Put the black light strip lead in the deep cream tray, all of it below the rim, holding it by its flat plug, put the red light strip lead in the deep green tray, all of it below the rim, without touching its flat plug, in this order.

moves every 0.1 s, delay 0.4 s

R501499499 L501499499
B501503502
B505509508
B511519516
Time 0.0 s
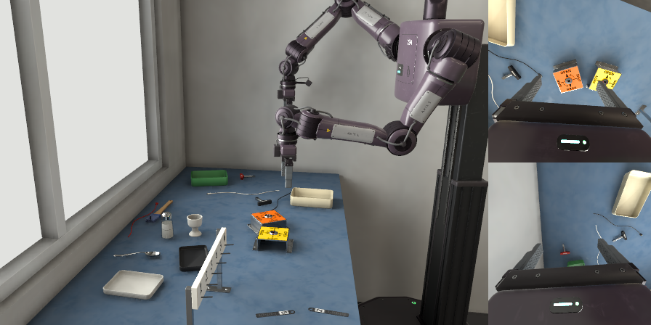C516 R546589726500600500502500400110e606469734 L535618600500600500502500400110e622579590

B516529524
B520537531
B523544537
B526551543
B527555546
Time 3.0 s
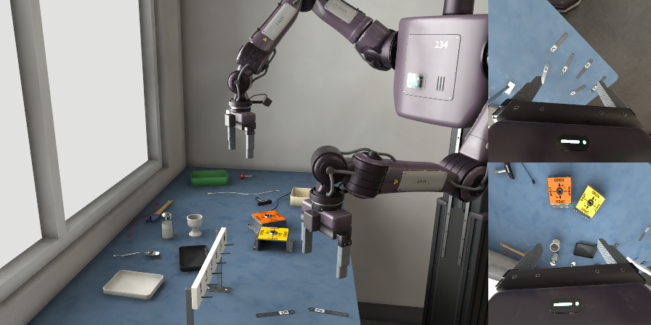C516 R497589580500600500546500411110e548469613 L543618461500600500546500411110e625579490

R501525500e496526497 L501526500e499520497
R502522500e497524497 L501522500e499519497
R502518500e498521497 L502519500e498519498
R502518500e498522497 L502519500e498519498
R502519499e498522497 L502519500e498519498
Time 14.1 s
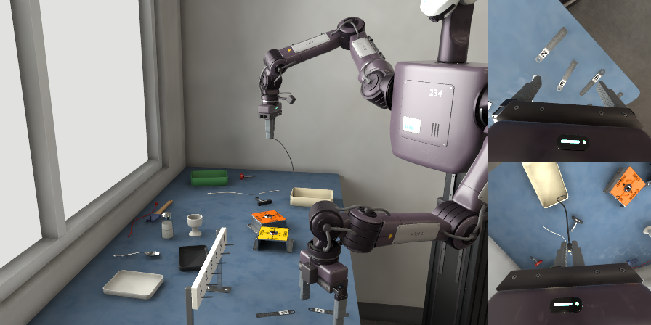C516 R524596661500600500453500412009e596499658 L543648461500600500546500411110e625608490

R525508499500505500500
R538511498499508499500
R546514497499509499500
R549515497499510499500
R547517497499510498500e531507503
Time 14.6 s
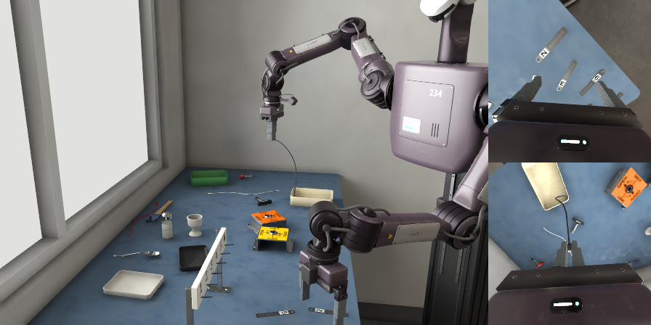C516 R527598661500600500451500413009e597500658 L542648461500600500546500411110e625608490

R537524500500509499500e522513506
R524532503502508500500e506511506
R506539508505506501500
R492544511508503502500
R486545514509501503500
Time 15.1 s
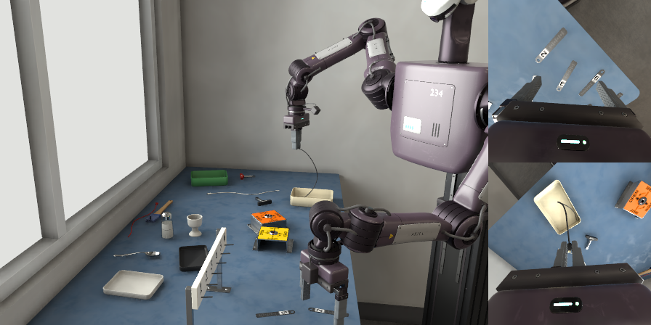C516 R551607660502600498436500423009e615500659 L543648461500600500546500411110e625608490

R486543516508498504500
R495541511505493503500
R504538502502487501500
R511534493498482500500
R515530488495478498500
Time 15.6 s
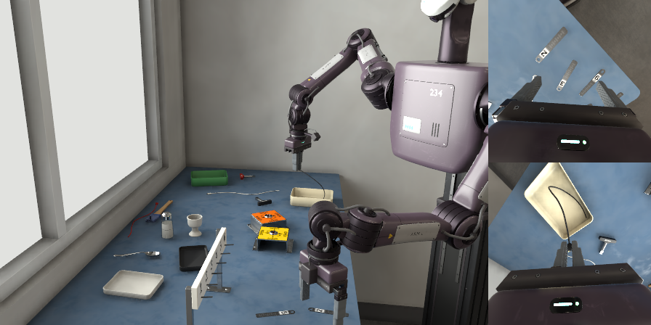C516 R550630665499600509430506428009e608509664 L542648461500600500546500411110e625608490

R508526491494479497500
R500523496494483497500
R497518500496488498500
R498512500497491499500
R499505499
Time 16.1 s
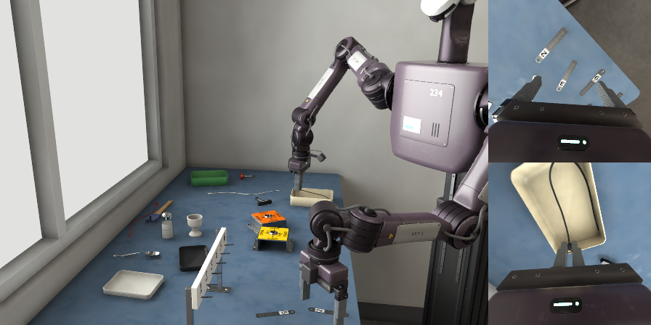C516 R554650664497600507455505411009e597516667 L543648461500600500546500411110e625608490

R500500500500499500500
hold
hold
hold
hold
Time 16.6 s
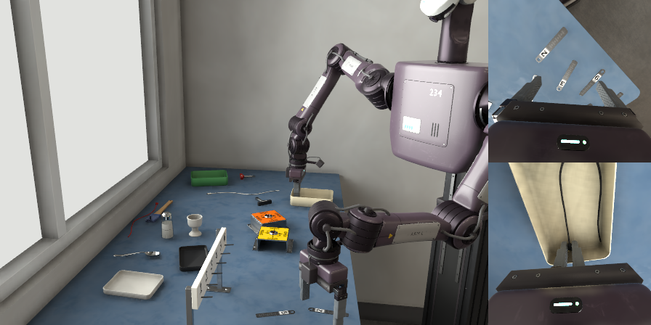C516 R552657664500600500472500404009e590522667 L543648461500600500546500411110e625608490

hold
R501500499
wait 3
R501499500500500500517
hold
hold
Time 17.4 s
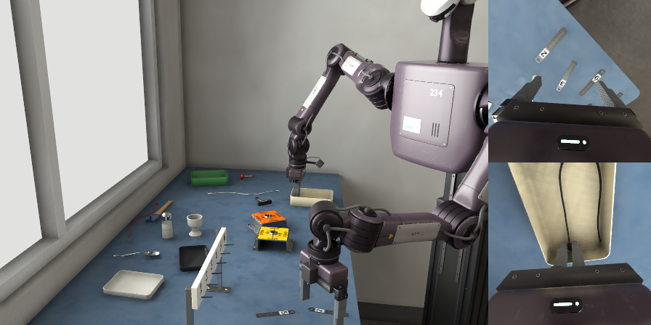C516 R552658664500600500472500404009e590522667 L543648461500600500546500411110e625608490

hold
hold
hold
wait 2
R502488499
R502475499
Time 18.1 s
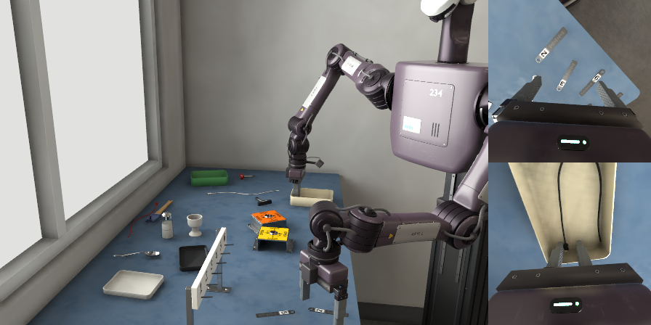C516 R552658664500600500472500404026e590522667 L543648461500600500546500411110e625608490

R501463500
R501456500500498500500
R500457500500493500500
R498462502500488500500
R497470502500485500500
R497475502500483500500
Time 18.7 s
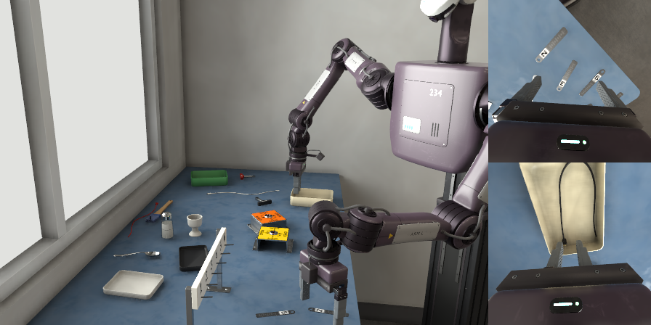C516 R552648664500600500472500404026e595516666 L543648461500600500546500411110e625608490

R497478503500483499500
R497479503500484499500
R497480502500485500500
R498482501500487500500
R499486501500490500500
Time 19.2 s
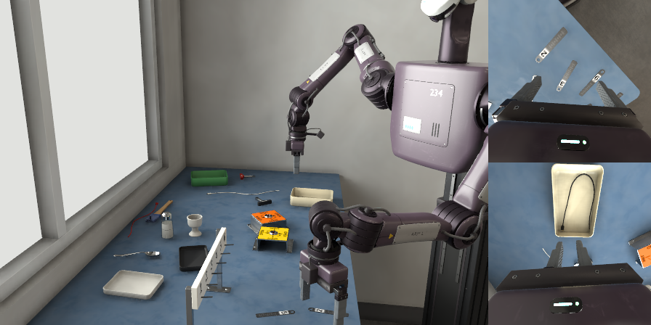C516 R550629665499600500494500400026e604505662 L543648461500600500546500411110e625608490

R499490501500493500500
R500495500
R501498500
hold
hold
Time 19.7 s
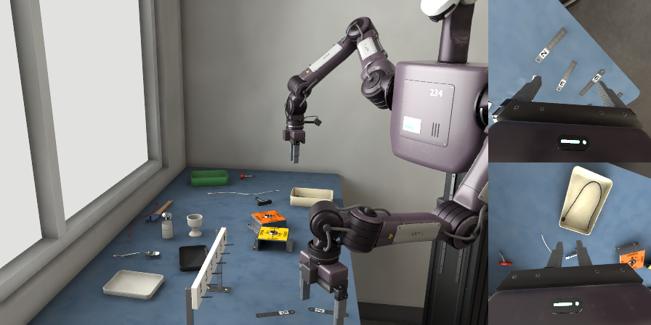C516 R548619666500600501521501402026e605499659 L543648461500600500546500411110e625608490

hold
B500495503
B500487508
B501478514
B501469519
B501461524
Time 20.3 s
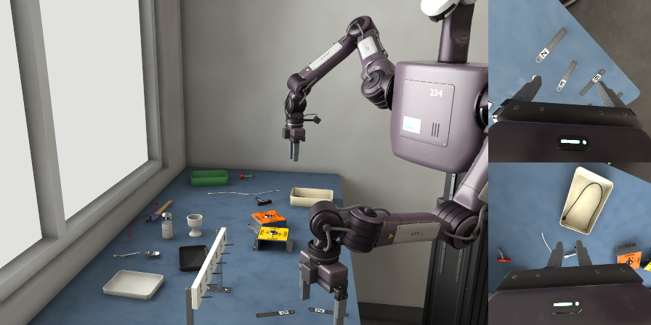C516 R548618666500600500523500403026e605499658 L543648461500600500546500411110e625608490

B502455528
B502450531
B502447533
B503446535
B503445535
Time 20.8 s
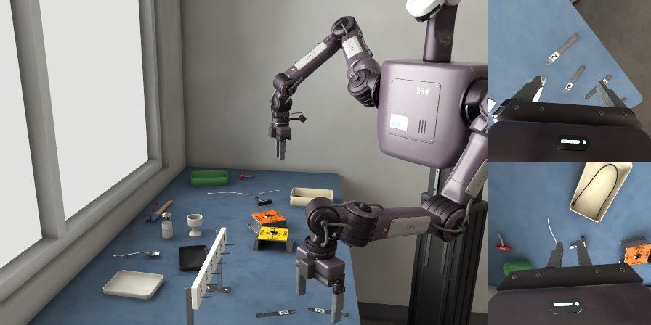C516 R533618673500600500530500405026e593499668 L542648468500600500552500414110e622608501

B502446534
B502449532
B502453529
B502459526
B501466522
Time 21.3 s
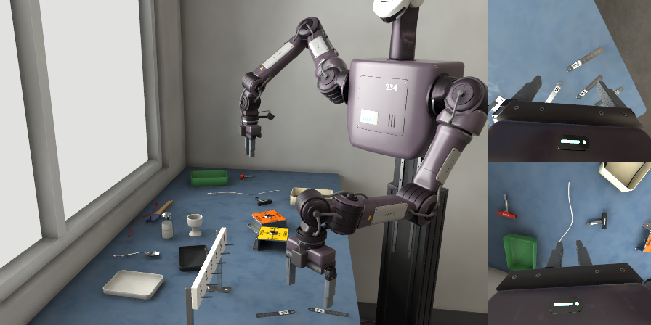C516 R502618682500600500542500409026e563499684 L538648480500600500562500422110e614608522

B501474517
B500483511
B500492505
hold
hold
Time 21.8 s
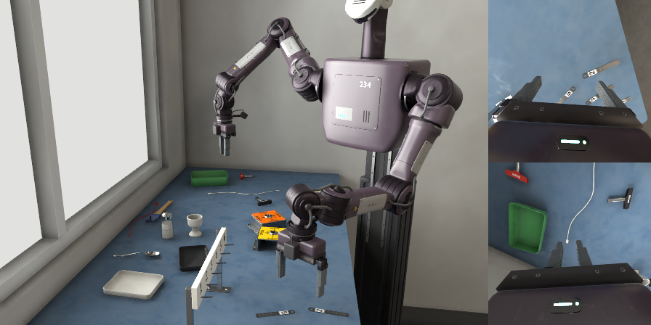C516 R478618686500600500551500414026e538499695 L534648489500600500570500428110e605608540

hold
hold
hold
hold
hold
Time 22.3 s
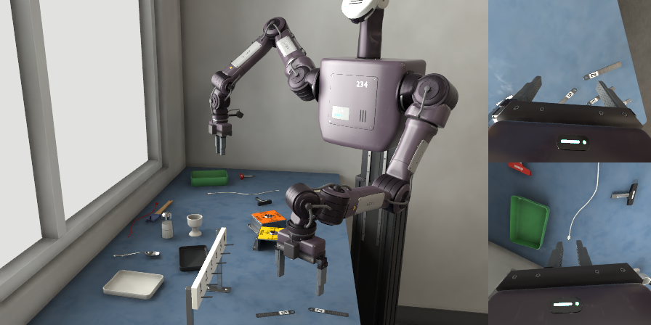C516 R476618686500600501552501415026e533499697 L534648489500600500571500429110e603608543

hold
R491502491500494501491
R479507482500487503500
R469511474501480504500
R462512467501476505500
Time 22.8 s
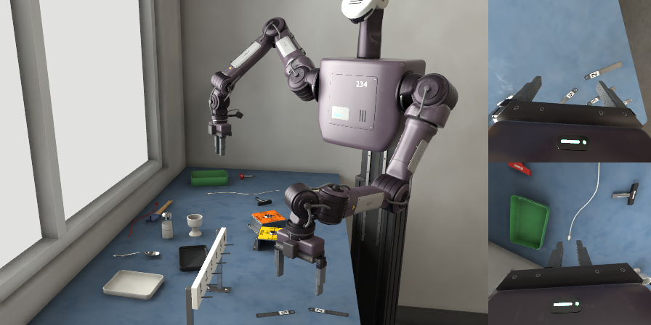C516 R475618686500600500552500415026e532499697 L534648490500600500571500429110e603608543

R459513464501475506500
R459513464502474506500
R459513465503474506500
R459513464503474506500
R458514465504475506500
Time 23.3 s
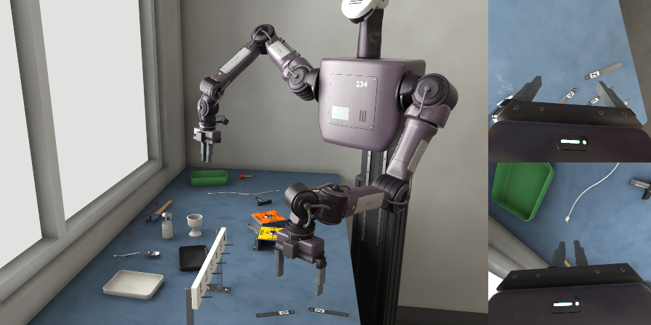C516 R460623673494600500577505436017e521505696 L534648490500600500571500429110e603608543

R458517466504476506500
R461524470503480505500
R466531477503486504500
R473536484502492502500
R479536488501496501500
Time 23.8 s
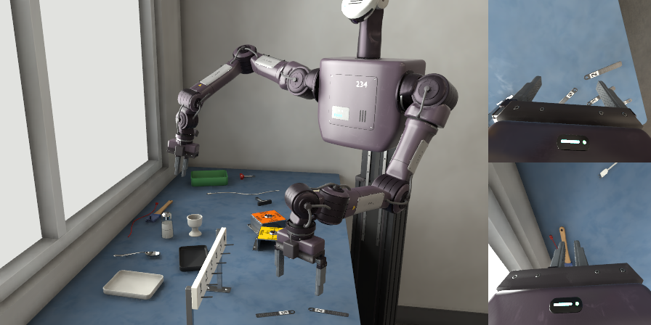C516 R436632653483599500597516481017e503523691 L534648490500600500571500429110e603608543

R485529492
R490520496
R496509498
R500502500
hold
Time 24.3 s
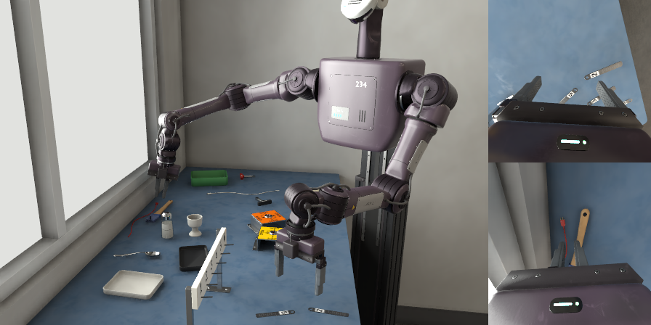C516 R420650643480598499598520500017e495559682 L534648490500600500571500429110e603608543

hold
hold
hold
hold
hold
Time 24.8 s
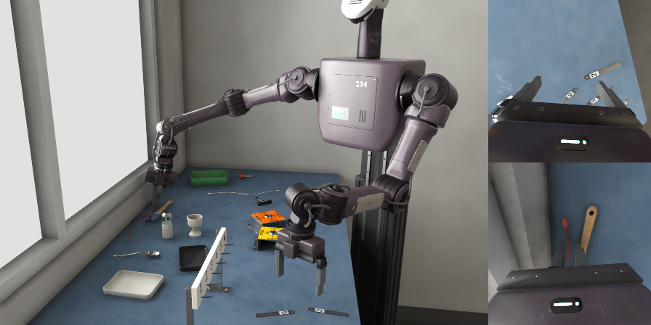C516 R417655642479598500598521500017e494564678 L534648490500600500571500429110e603608543

hold
R500499501500500499500
R499500501500500497500
R499502500500500495500
R499503500500499494500
R500503499500499493500
R500503500501500493500
R501503500501500494500
R502502499500500495500
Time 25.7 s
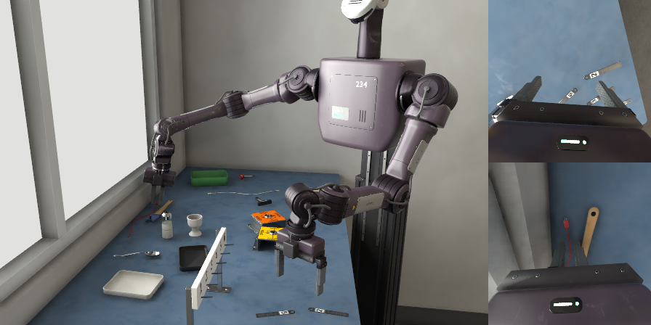C516 R416655643484599500599516500017e492566674 L534648490500600500571500429110e603608543

R502502500500500496500
R502502500
R502501500
R503501500500500500500
R503502500
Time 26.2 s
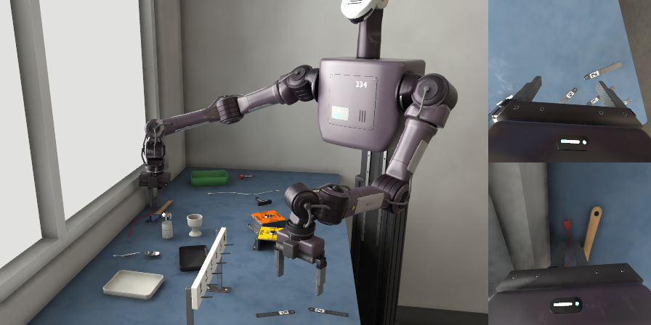C516 R415658642496600500600504501017e487568661 L534648490500600500571500429110e603608543

R502502500
R502502500
R502498500
hold
hold
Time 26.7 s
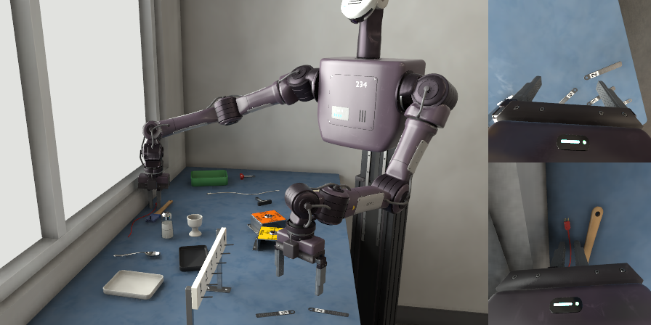C516 R415659642498600500600502501017e486568657 L534648490500600500571500429110e603608543

hold
hold
hold
R503499500500500500483
hold
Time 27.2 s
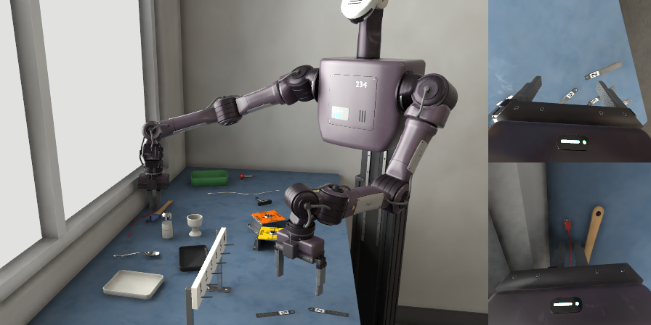C516 R415659642498600500600502501017e486568657 L534648490500600500571500429110e603608543

hold
hold
hold
hold
hold
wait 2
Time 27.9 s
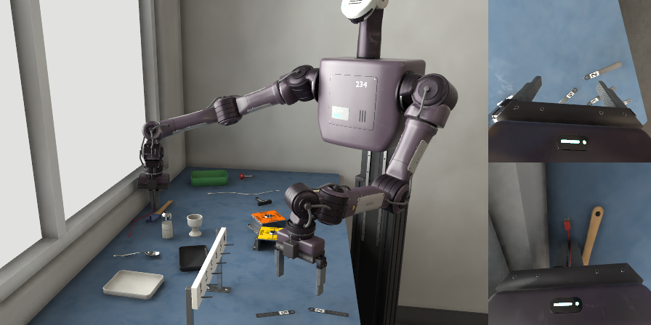C516 R415659642498600500600502501002e486568657 L534648490500600500571500429110e603608543

hold
R504499500
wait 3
R503490502500503502500
R504480504500506504500
R504470506500510506500
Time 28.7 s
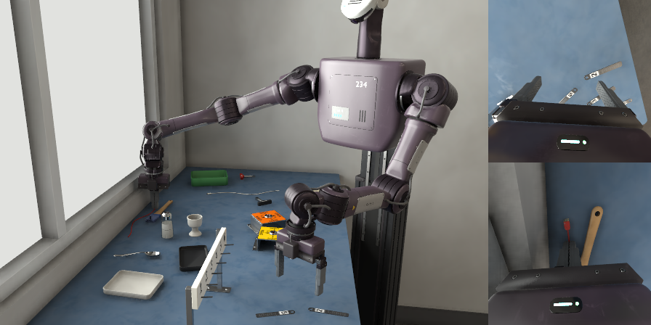C516 R416659642498600500600502501001e486568657 L534648490500600500571500429110e603608543

R505462507500512507500
R505459510501510506500
R505460512501508505500
R504461513500507504500
R504462514500506504500
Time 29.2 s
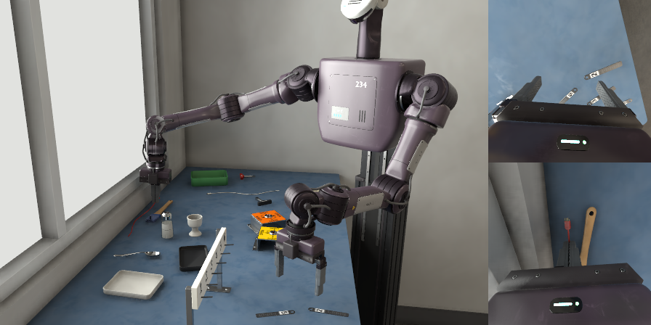C516 R416652644493600501599507492001e489566668 L534648490500600500571500429110e603608543

R505462515500505504500
R506462517501504503500
R506463520501503502500
R508465522501502501500
R509466524
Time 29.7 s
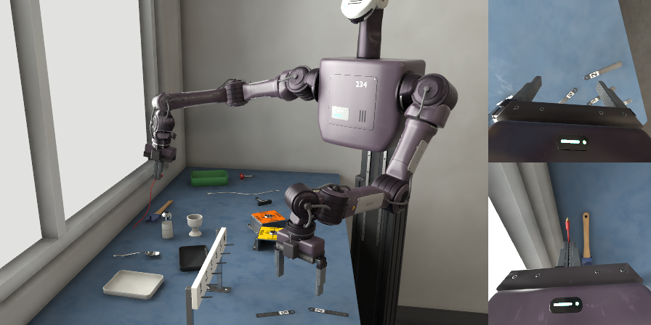C516 R418631650483598504596517477001e494554682 L534648490500600500571500429110e603608543

R509466525501500501500
R508466525502500501500e514463505
R510468524e514466503
R516478528501499500500
R523488534
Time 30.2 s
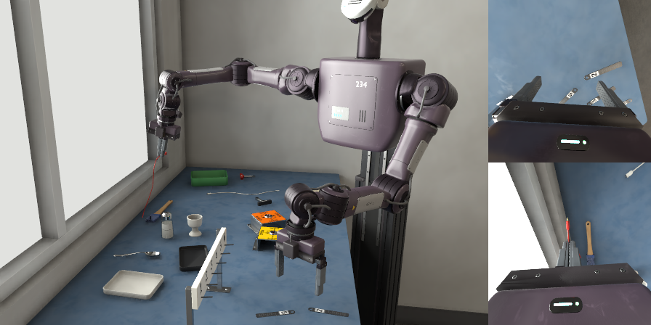C516 R420611661480598506594521472001e499534690 L534648490500600500571500429110e603608543

R528492539501499499500
R530491542501498499500
R530491543500498499500
R530491543500499499500
R529490542501499498500
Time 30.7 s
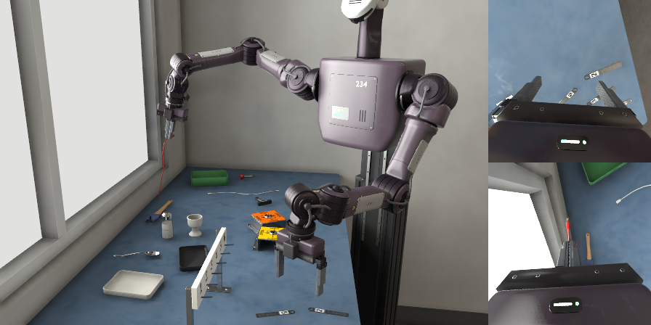C516 R427598677479597508594523473001e511515695 L534648490500600500571500429110e603608543

R528488542501499498500
R528487541501499498500
R529486540501499497500
R530486540501500497500
R531487542501500497500
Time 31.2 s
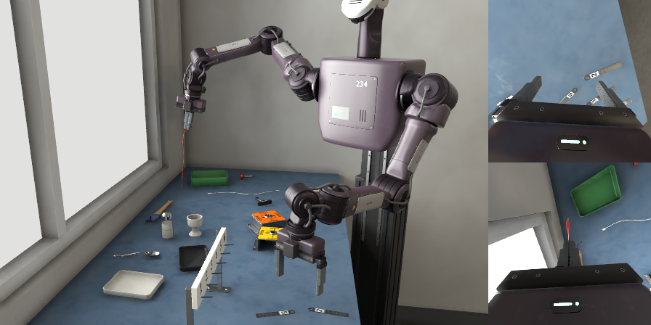C516 R442594700481598509595521476000e528505700 L534648490500600500571500429110e603608543

R531492543501500497500
R531497543501499497500
R530501542501499497500
R527503539501500497500
R520504529501500497500
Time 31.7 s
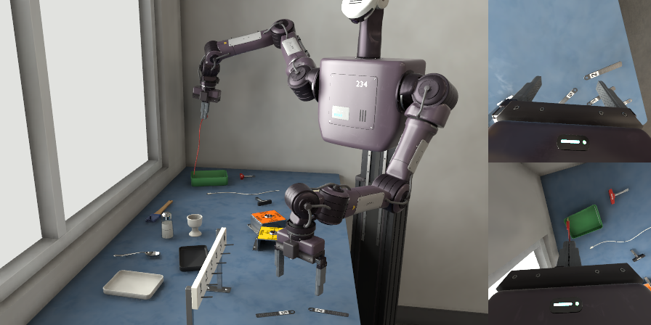C516 R458587723486598510596516478001e540499700 L534648490500600500571500429110e603608543

R514504517
R512509505
R512515495
R515518488
R518519485
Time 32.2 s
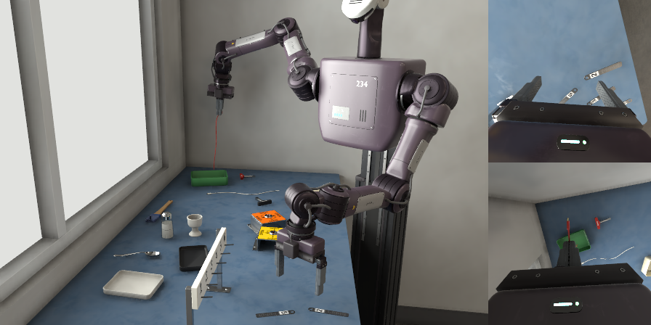C516 R472588744491599511597511479001e543499700 L534647490500600500571500429110e603608543

R519517485
R517515488
R508516496
R498517503
R493515505e484506502
